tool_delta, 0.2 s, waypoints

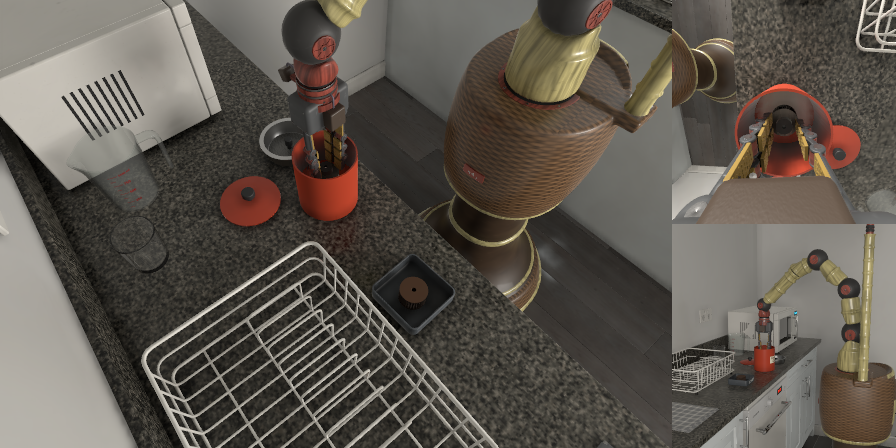R -48 647 558, 1 100 1, -73 1 -69, 36. Base. Camera 1666, -4 84 54, 100 4 0

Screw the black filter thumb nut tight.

R501500501500500448481 B500500500
